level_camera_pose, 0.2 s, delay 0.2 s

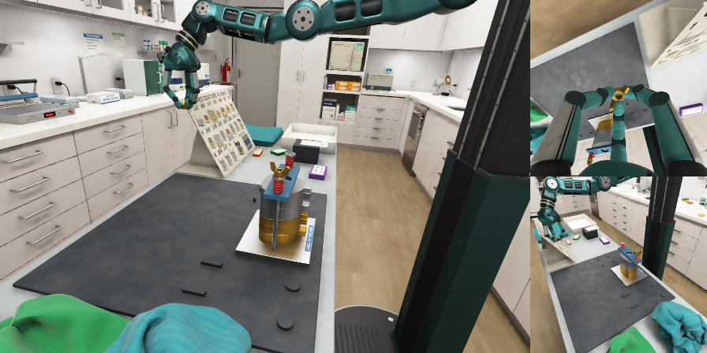R -226 135 860, 0 100 0, 90 0 44, 12, tips 0 -15 152, 13 8 152, -11 6 151. Base. Camera 1287, 2 38 93, 100 -5 0
R444534465500600500590500544012t500500500i500500500m500500500 B500500500

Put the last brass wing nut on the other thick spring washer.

R449534461502600499588499547010t501525486i475479478m522484483
